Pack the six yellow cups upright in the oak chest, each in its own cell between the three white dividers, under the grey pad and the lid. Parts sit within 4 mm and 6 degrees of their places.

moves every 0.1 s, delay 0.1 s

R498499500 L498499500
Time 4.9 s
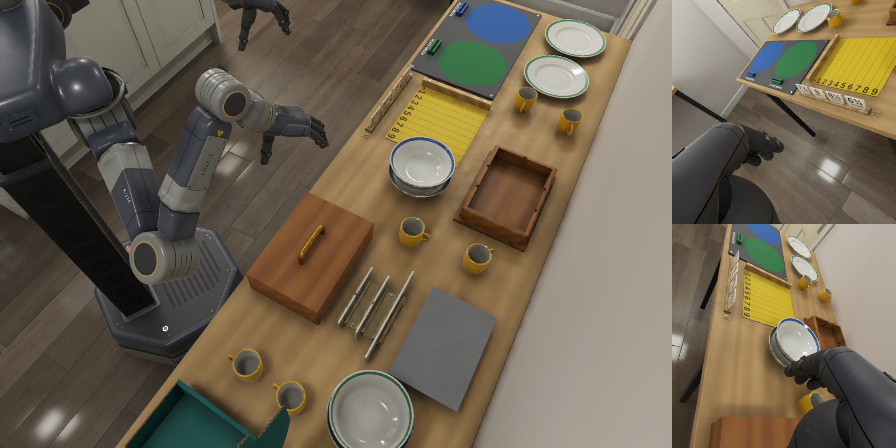C558 R475687414500600499584501554096t515488623i521606624m504606625r487607622l472604602e422688352 L456681494500600500416500446096t515512623i521394624m504394625r487393622l472396602e390645544

B501500498
B504500492
B509500485
R500500501 L500500501 B514500477
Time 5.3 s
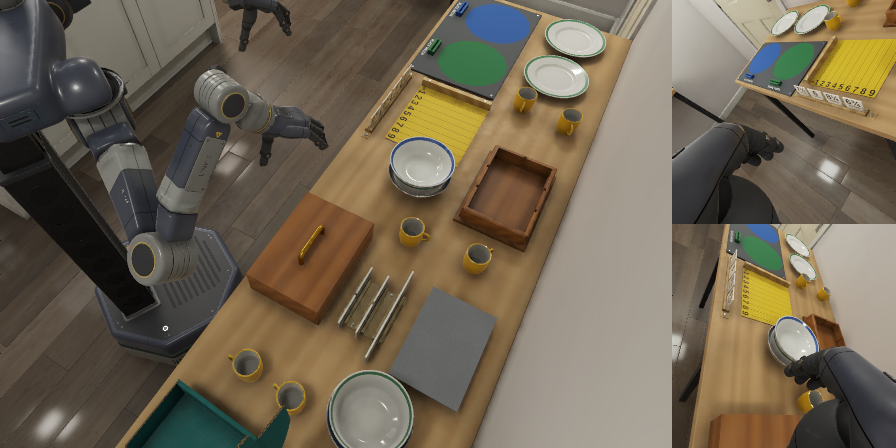C558 R475687412500600499585501553096t515488623i521606624m504606625r487607622l472604602e422688352 L457681492500600500415500448096t515512623i521394624m504394625r487393622l472396602e391645543

B518500470
B522500462
B527500456
B530500449
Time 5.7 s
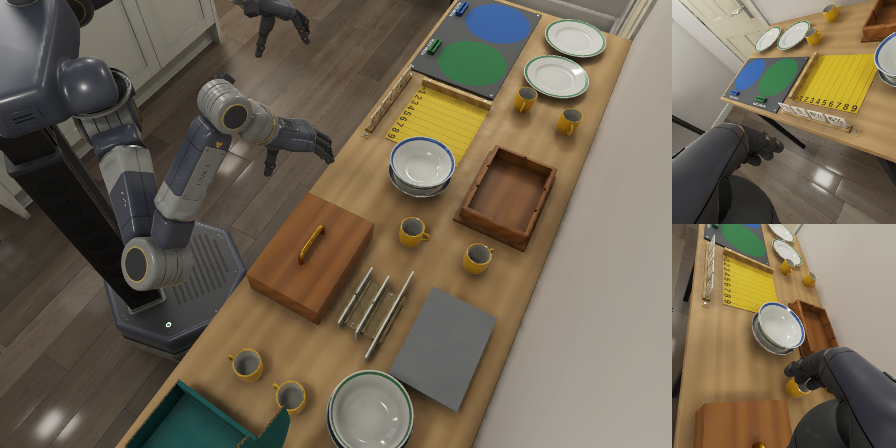C558 R479687402500600499591501542096t515488623i521606624m504606625r487607622l472604602e419688348 L471681484500600500409500458096t515512623i521394624m504394625r487393622l472396602e412645542

B533500443
B536500438
B540499434
B542499429
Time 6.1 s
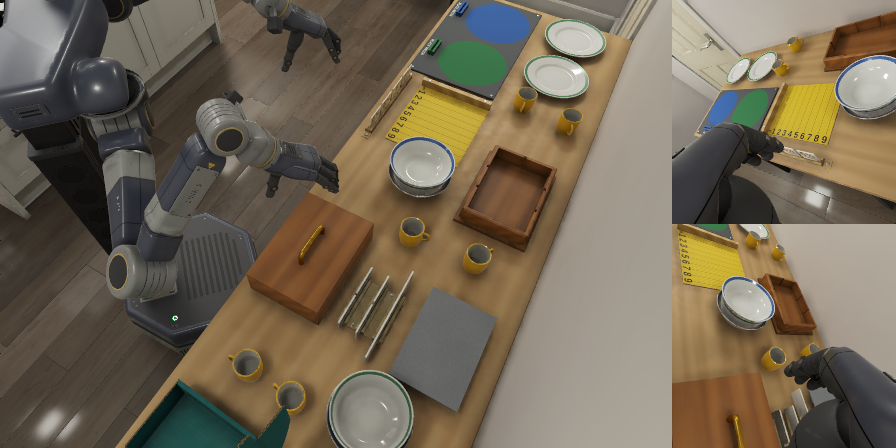C558 R482687386500600499597501525096t515488623i521606624m504606625r487607622l472604602e412688343 L489681467500600500403500475096t515512623i521394624m504394625r487393622l472396602e442645535

B544498425
B546498422
B547498420
B548498418
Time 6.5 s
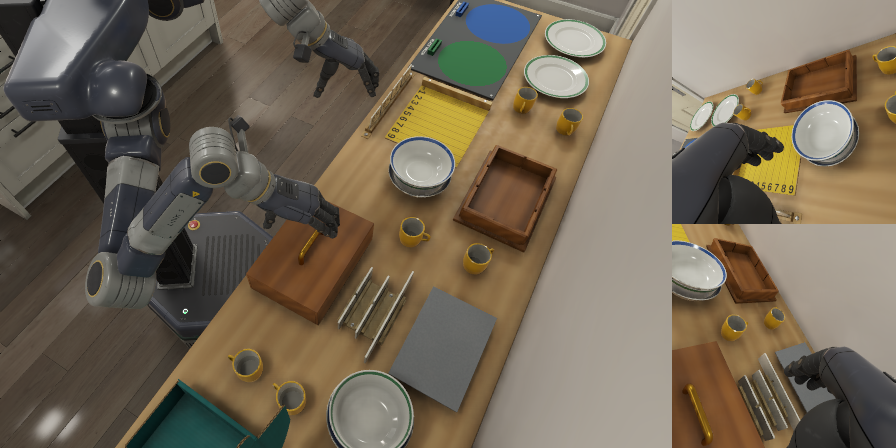C558 R481687366499600500600501504096t515488623i521606624m504606625r487607622l472604602e406688340 L505681445500600500400500496096t515512623i521394624m504394625r487393622l472396602e468645523

B548498417
B549498417
B548498418
B548499419
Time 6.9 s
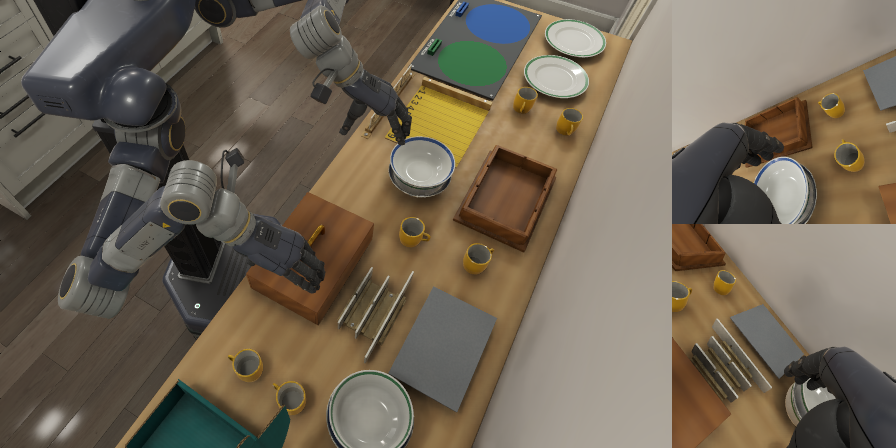C558 R475687344499600500598501479096t515488623i521606624m504606625r487607622l472604602e395688337 L518681414500600500402500521096t515512623i521394624m504394625r487393622l472396602e502645499

B546499420
B545498423
B543498427
B541499431
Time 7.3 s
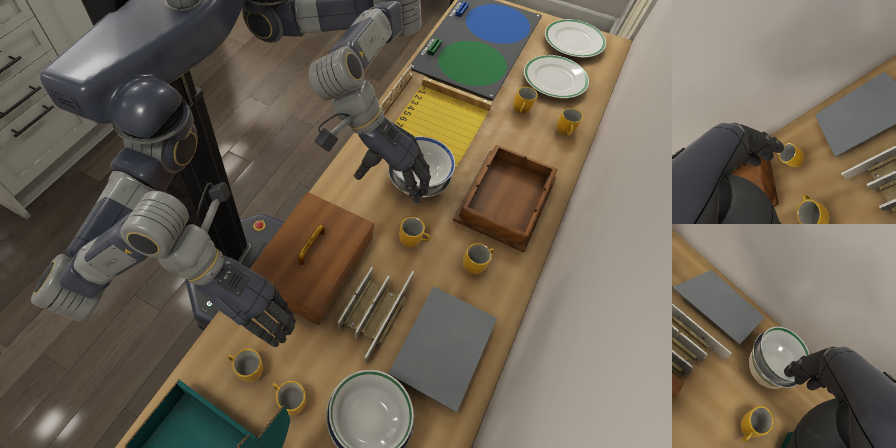C558 R464687324499600500590501457096t515488623i521606624m504606625r487607622l472604602e385688337 L523681382500600500410500544096t515512623i521394624m504394625r487393622l472396602e528645468

B538499435
B535500440
B532500446
B528500452
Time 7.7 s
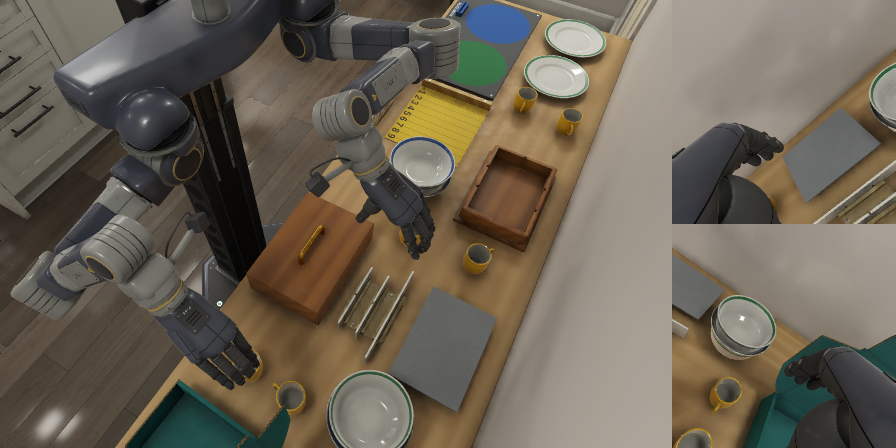C558 R453687311499600500580501440096t515488623i521606624m504606625r487607622l472604602e377688339 L521681356500600500420500560096t515512623i521394624m504394625r487393622l472396602e543645439

B524500459
B520500465
B516500472
B512500480
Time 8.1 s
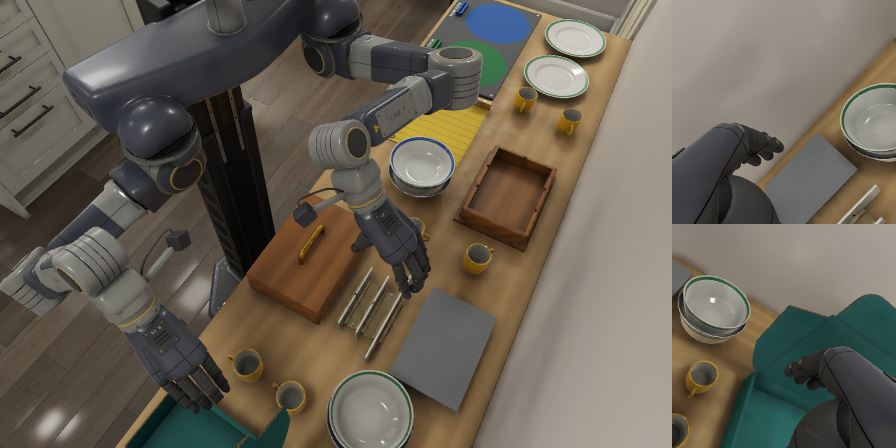C558 R444687304499600500572501431096t515488623i521606624m504606625r487607622l472604602e372688341 L517681341500600500428500569096t515512623i521394624m504394625r487393622l472396602e549645419

B507500488
hold
hold
hold
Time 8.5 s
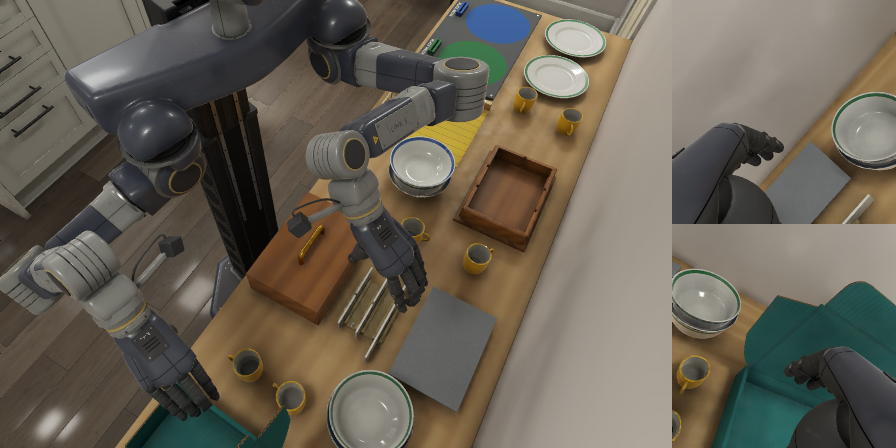C558 R441687302499600500570501429096t515488623i521606624m504606625r487607622l472604602e370688342 L516681337500600500430500572096t515512623i521394624m504394625r487393622l472396602e551645412

hold
hold
hold
Lr500502500
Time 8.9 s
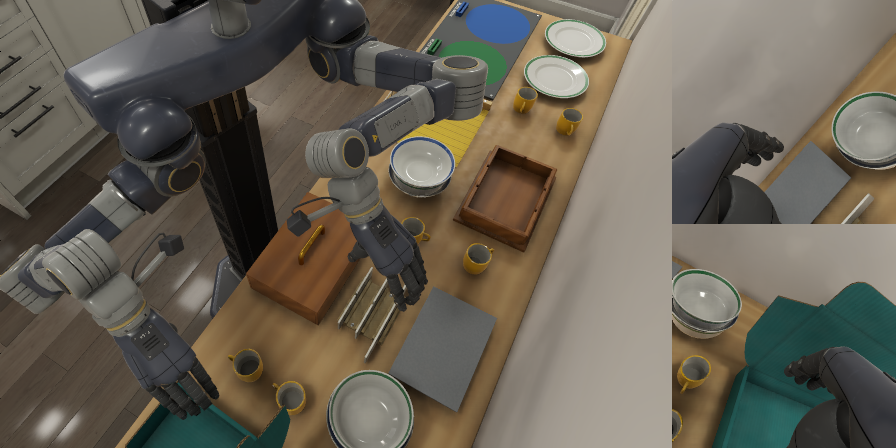C558 R441687302499600500570501429096t515488623i521606624m504606625r487607622l472604602e370688341 L516681337500600500430500572096t515512623i521394624m504394625r487393622l472396602e551645412

Li501500500m501500500r500520501l501508504
Li502500500r501552487l503537506
Li502500500m502500500r502561457l507560486
Lr502539448l506551460
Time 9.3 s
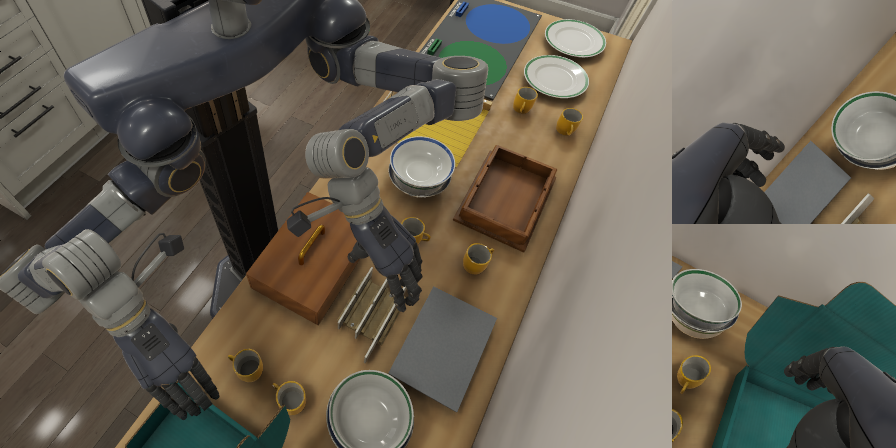C558 R441687302499600500570501429096t515488623i521606624m504606625r487607622l472604602e370688341 L516681337500600500430500572096t515512623i523395624m505394625r488436615l473424609e551645412

Lr502511463l507523456
Lr501501489l501504476
L500499502r500500498l500500492
L500500503t500496501i500507501m500504500r500500497l500499495
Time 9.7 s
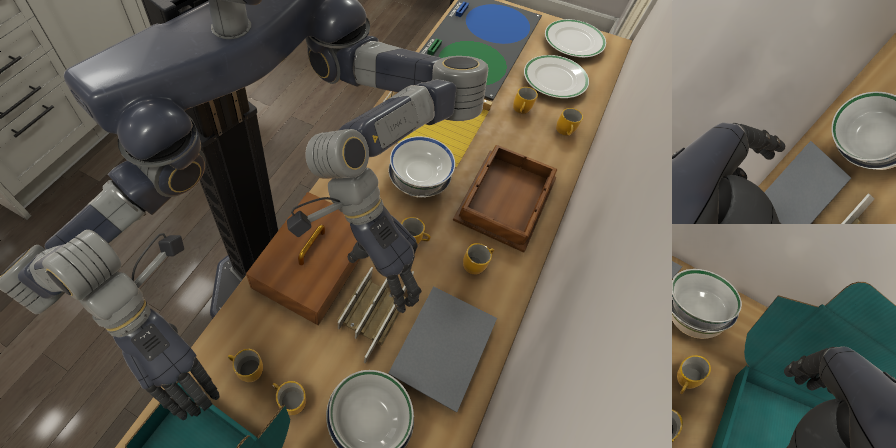C558 R441687302499600500570501429096t515488623i521606624m504606625r487607622l472604602e370688341 L516681337500600500430500572096t515512623i523394624m506394625r490460569l479462564e551645412

L499503505t500488501i500515501m500512500
L499508507500499500500t500489501i501514500m500512500
L499512509500498500500t500487500i501511500m500512500
L498515510500497500500t500488500i500512500m500512500
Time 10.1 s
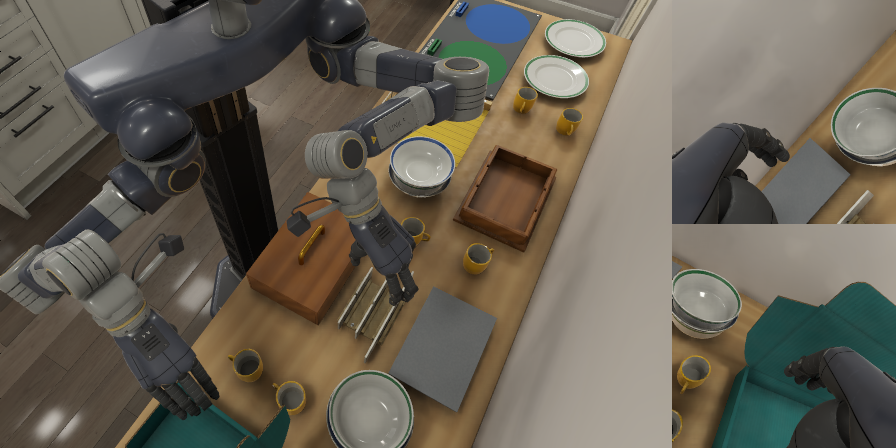C558 R441687302499600500570501429096t515488623i521606624m504606625r487607622l472604602e370688341 L515684339500600500429500570075t515499624i524411625m506407625r490460566l479461560e552647413

L498519512500497500500t500487500i500513500m500512500
L498523514500496500500t500488500i500512500m500512500
L498526516499495500500t500489500i500511500m500512500e505510502
L498529517500495500500t500490500i500505500m500511500e504509502
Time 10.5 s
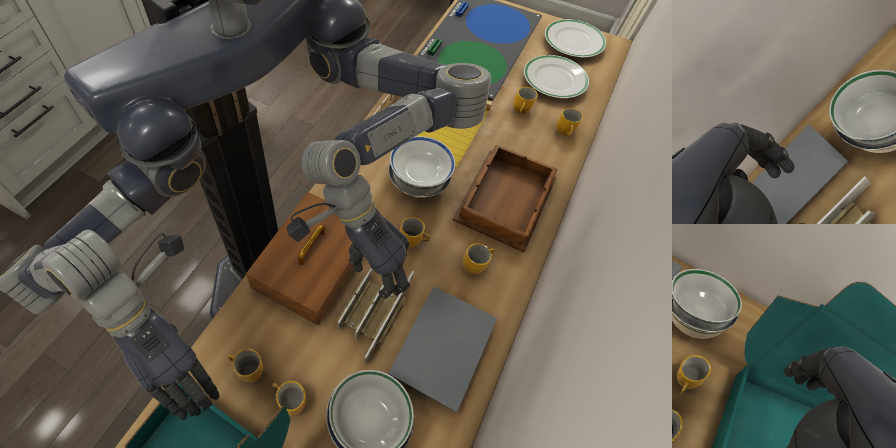C558 R441687302499600500570501429096t515488623i521606624m504606625r487607622l472604602e370688341 L514692344500600500426500567047t515485624i524426625m506421625r490460566l479461560e553650413

L497531517500495500500t500492500i500504500m500505500
L497532517500495500500t500497500m500504500
L497532518500495500500t500499500i500502500
L498532518500495500500t501490498i499506499m500507498r500500498l500500498
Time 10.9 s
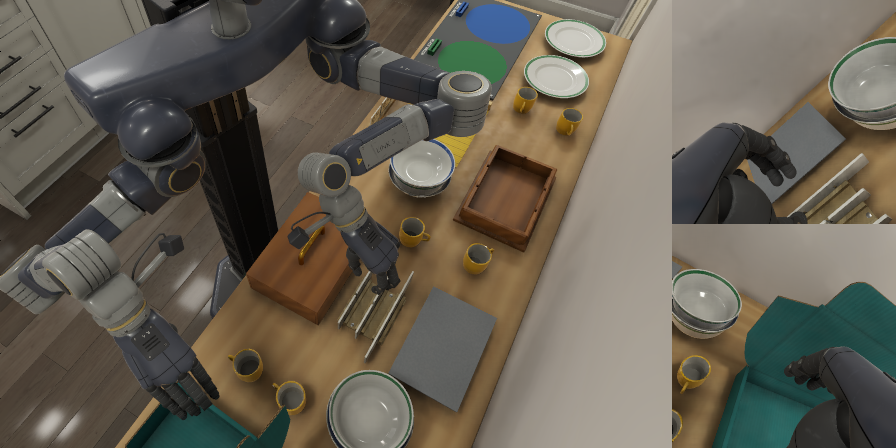C558 R441687302499600500570501429096t515488623i521606624m504606625r487607622l472604602e370688341 L513706350500600500421500561031t515477625i524431625m506430625r490460566l479461560e555656414

L498531518500495500500t500499500i500499500m501500500r499500500l500501500e503514501
L497530517500495500500i500498500m500498500r500500501e502512500
L497527515500496500500m500497501l500500501
L498524514500497500500
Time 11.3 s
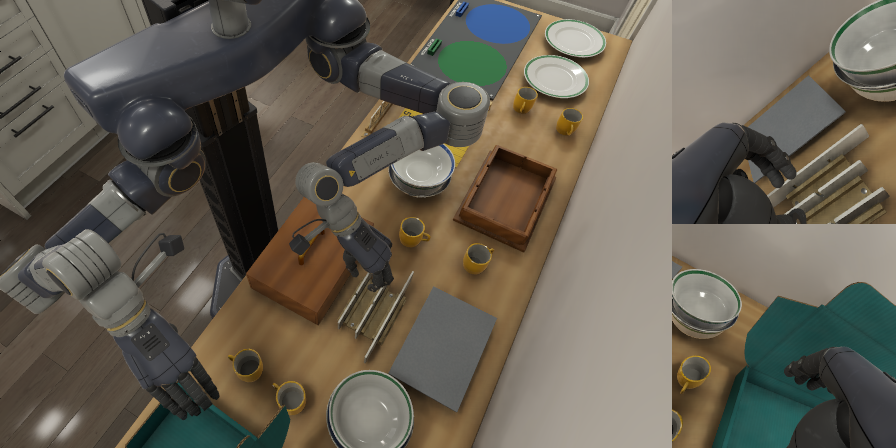C558 R441687302499600500570501429096t515488623i521606624m504606625r487607622l472604602e370688341 L512720357500600499416500555029t515475624i524431625m506431625r490460566l479461560e556663414

L499520512500497500500
L499515509500497500500
L499511507500498500500
L499509506
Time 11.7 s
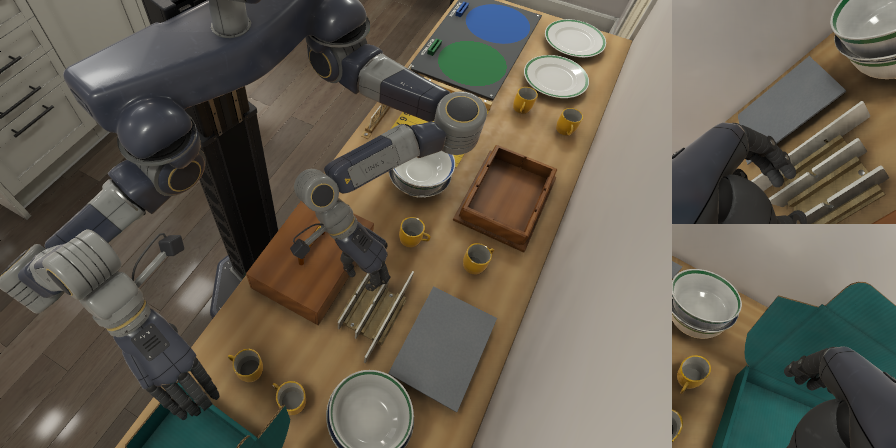C558 R441687302499600500570501429096t515488623i521606624m504606625r487607622l472604602e370688342 L512728361500600499414500551030t515476624i524431625m506431625r490460566l479461560e556668414

L500505505500499500500
L500501503
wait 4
L500499502
hold
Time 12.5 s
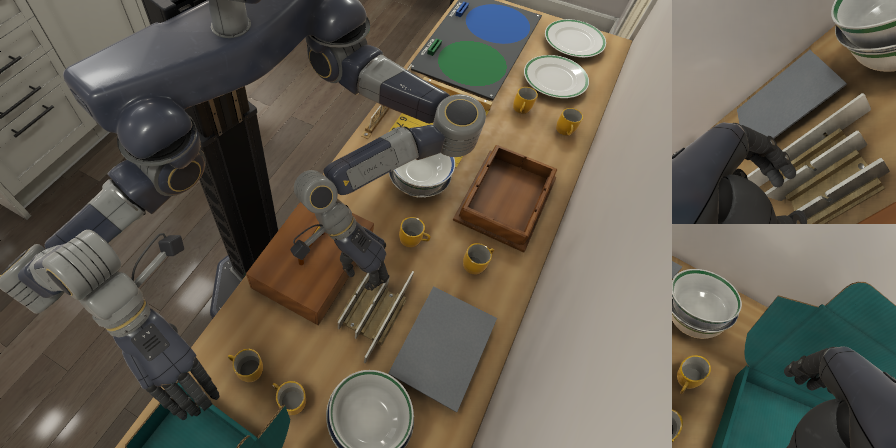C558 R441687302499600500570501429096t515488623i521606624m504606625r487607622l472604602e370688342 L511730363500600500413500550030t515476625i524431625m506431625r490460566l479461560e556670414

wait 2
L501507501t500494500i500504500m500505500e499499499
L502516501501500500500
L502522501t500494500i500505500m500505500
L501524501t500495500i500505500m500505500
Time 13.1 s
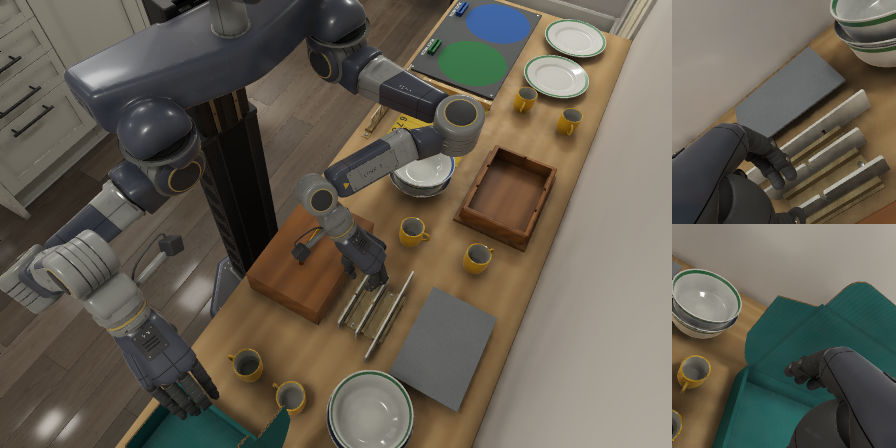C558 R441687302499600500570501429096t515488623i521606624m504606625r487607622l472604602e370688341 L512734363500600500413500550022t515471625i524434625m506434625r490460566l479461560e556671414

R500499502 L500522502t500496500i500505500m500505500
L500517502t500495500i500505500m500505500
L500509501t500495500i500505500m500505500
Lt500495500i500505500m500506500
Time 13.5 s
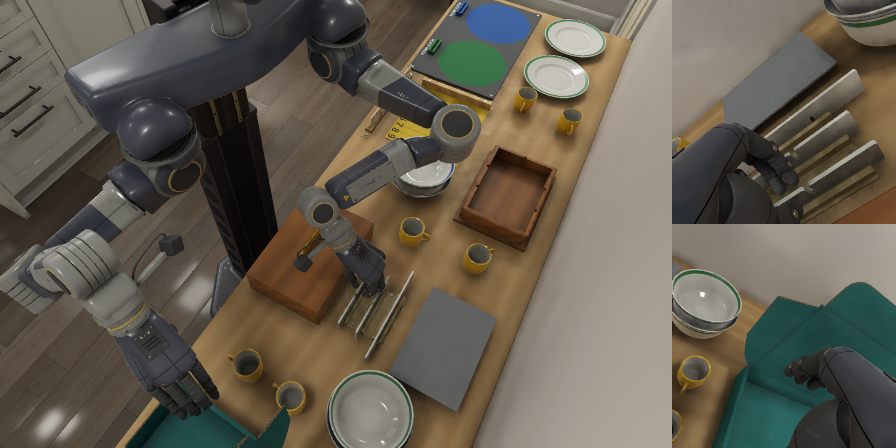C558 R441687302499600500570501429096t515488623i521606624m504606625r487607622l472604602e370688341 L512743363500600501413500550011t515466625i524440625m506440626r490460566l479461560e555676414

Lt500495500i500505500m500506500
Lt500495500i500505500m500506500
Lt500498499i500504500m500502499
Lt500493498i499502499m500503498r500500499l500500499
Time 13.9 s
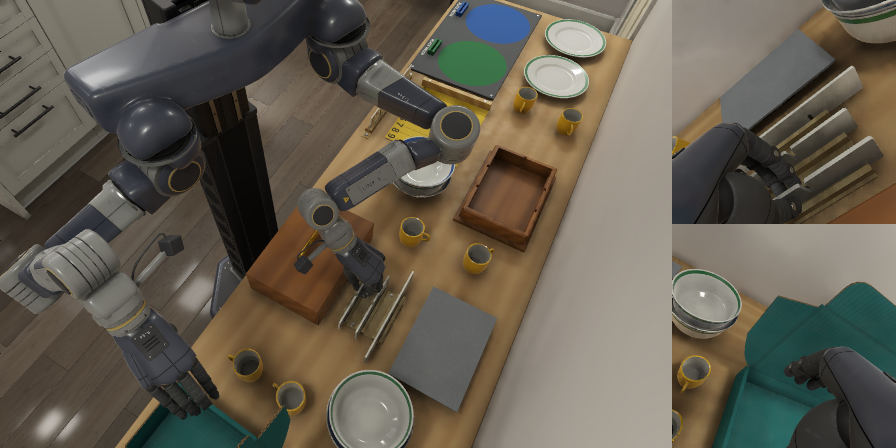C558 R441687302499600500570501429096t515488623i521606624m504606625r487607622l472604602e370688341 L512744363500600500413500550001t515462625i524446626m507446627r490460566l479461560e555677414

L500498502t501489496i499503498m499505497r500500497l501500497
L500490502t501484494i498505497m499507496e500493499
L502480503500501500500i499506497r500500497l501500497e504486502
L512471508500506500500t501485494i499507497m500508496r500500497e514480515
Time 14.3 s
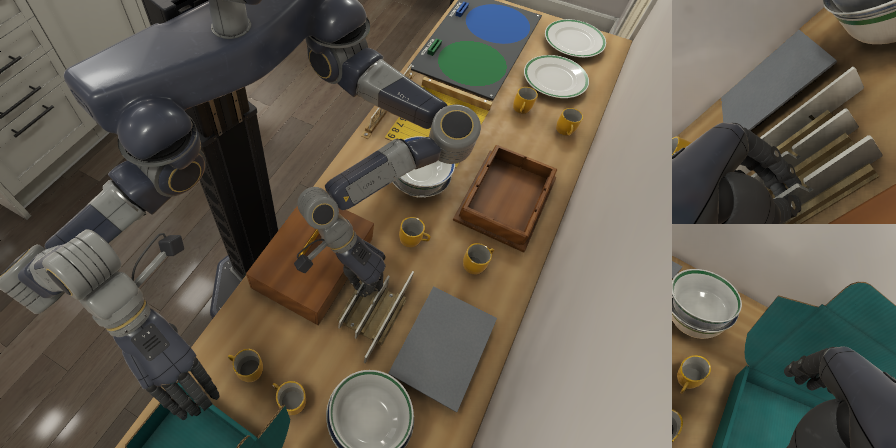C558 R441687302499600500570501429096t515488623i521606624m504606625r487607622l472604602e370688341 L512742363500600500413500550000t515460625i524446625m506446626r490460564l479461557e555675414

L525467516500512501500r500500497l500500498e529475537
L540472525501519501500r500500497l500500498e539474564
L551481532501524501500e540476589
L556488535501527501500t501485495i498507498r500499497l500499498e528479603
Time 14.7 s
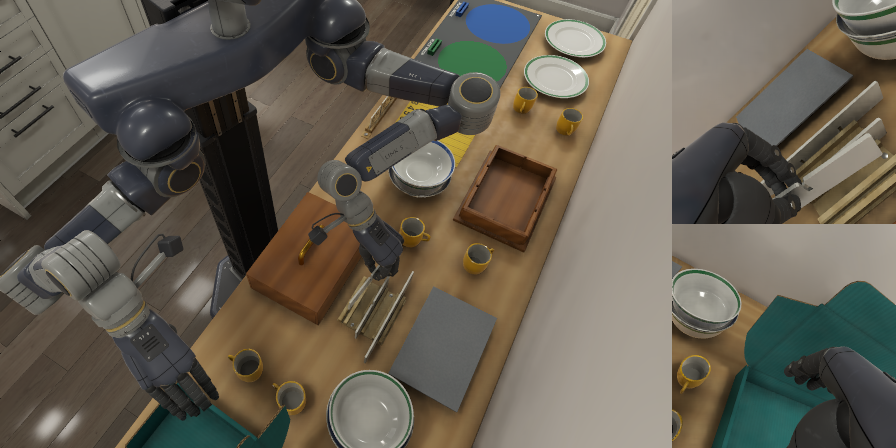C558 R441687302499600500570501429096t515488623i521606624m504606625r487607622l472604602e370688341 L522730369499600501423499564000t515460624i524446625m507446625r491460560l479461555e566665429

L556491534502527501500e513481605
L552493532502526501500e497480592
L547495529501524501500r499499499l500499498e487477573
L544497526501522501500e484481555
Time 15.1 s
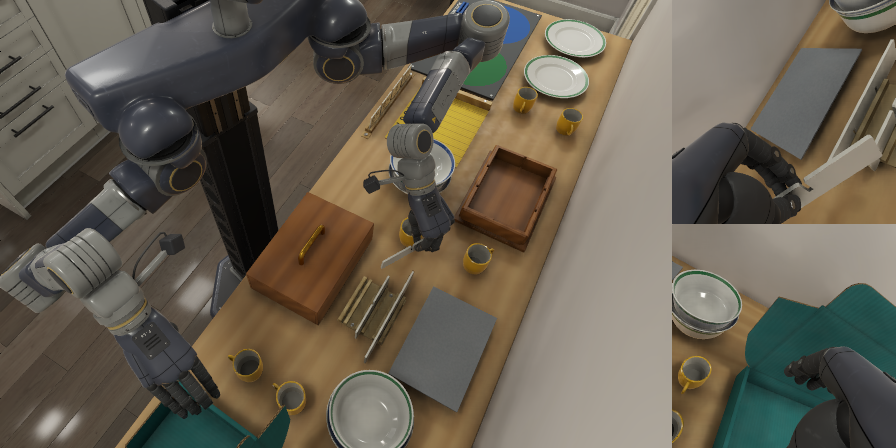C558 R442687303499600500570501429096t515488623i521606624m504606625r487607622l472604602e370688341 L546726383499600504455495589000t515460625i524446625m507446625r491459558l479460553e573656472

L542497524501520500500
L541497523501519500500r500499499l500499499
L541498525501520500500e491528531
L543498526501522500500e494547523
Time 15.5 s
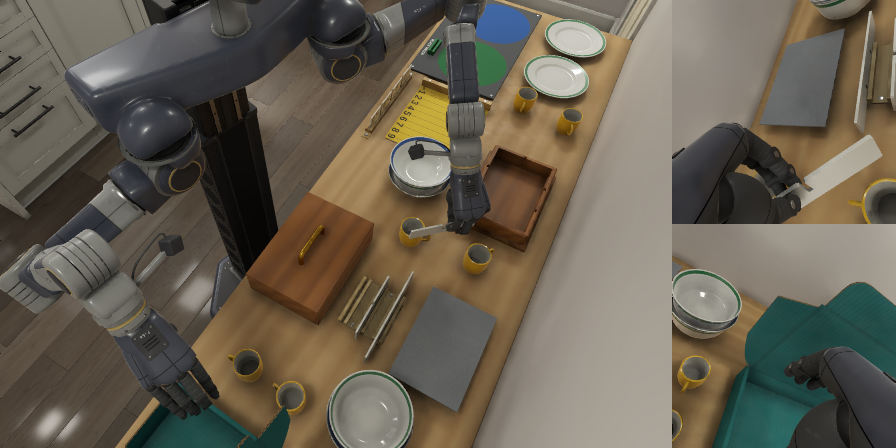C558 R441687302499600500570501429096t515488623i521606624m504606625r487607622l472604602e370688341 L565724394499600507483493598000t515460625i524446626m507446625r490458557l478459551e566653492

L545499528501524500500
L549500531502526500500
L552501533502527499500
L549504530502526499500e507509485
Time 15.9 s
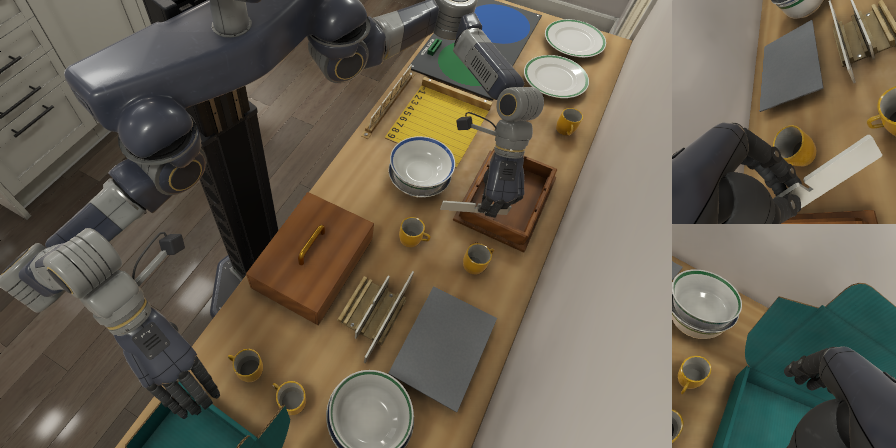C558 R442687303499600500570501429096t515488623i521606624m504606625r487607622l472604602e370688342 L585724406501600508517492598000t515460625i524446626m507446625r490458556l478458550e564669499

L542508526501523499500e509504481
L529510518501515498500
L516510510501508499500
L506506505501504499500
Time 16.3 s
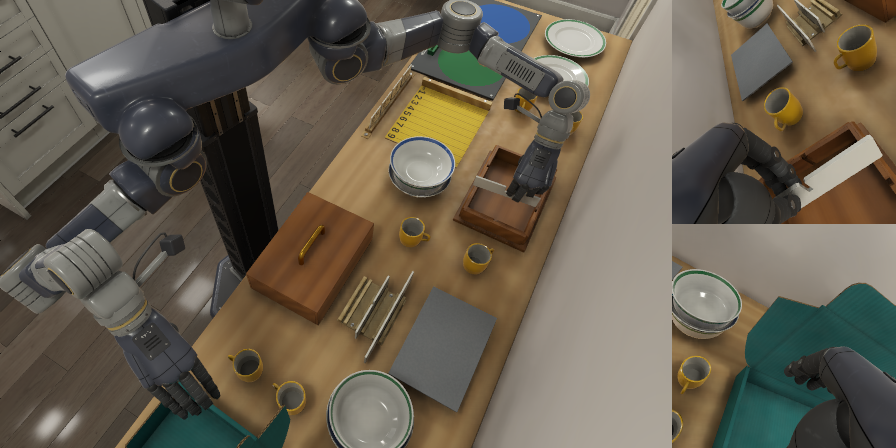C558 R442687302499600500570501429096t515488623i521606624m504606625r487607622l472604602e370688341 L604728417505600508548490587000t515460625i524446626m507446625r490458556l478458550e568673492

hold
hold
hold
L502500503495500501500
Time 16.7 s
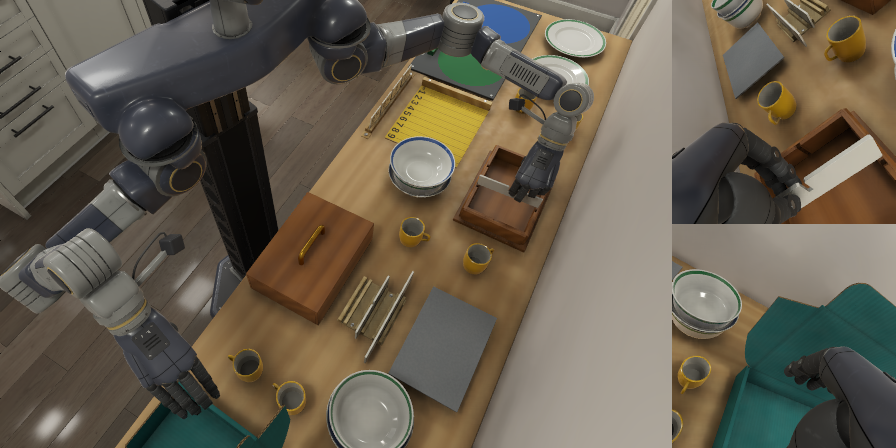C558 R441687303499600500570501429096t515488623i521606624m504606625r487607622l472604602e370688341 L605729418506599509550490586000t515460625i524446626m507446625r490458556l478458550e568673491

L503500505490501502500t502485494r500499500
L503500506488502503500
L503501505489501503500
L502500503
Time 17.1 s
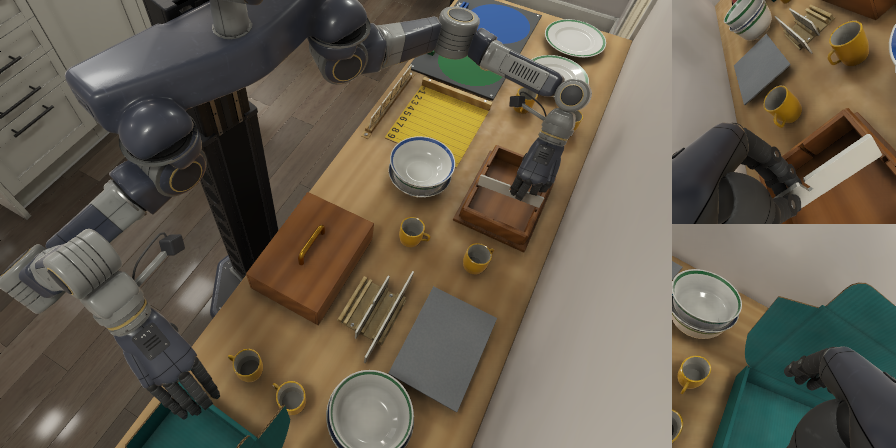C558 R442687303499600500570501429096t515488623i521606624m504606625r487607622l472604602e370688341 L606729419503600497552501586000t516460624i524446626m507446625r490457556l478458550e566678494

L500500501498500500500
L499499500
hold
hold
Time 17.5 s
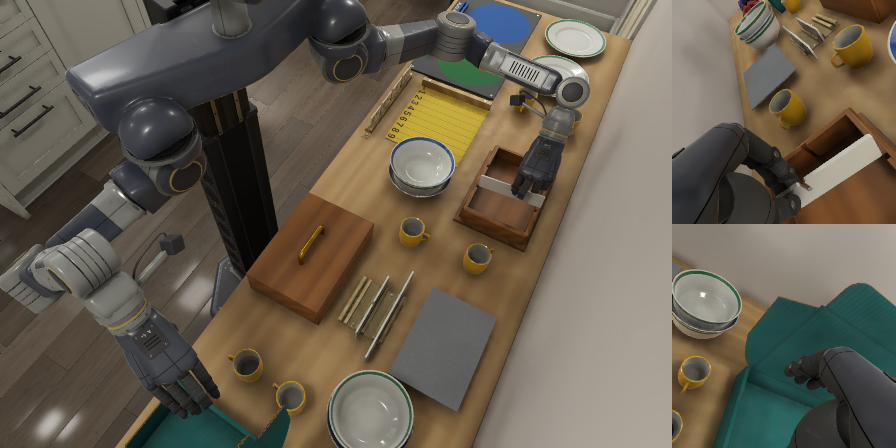C558 R442687303499600500570501429096t515488623i521606624m504606625r487607622l472604602e370688341 L607729419502600491552507585000t516460624i524446626m507446625r490457556l478458550e565680494

hold
hold
L498499500
hold
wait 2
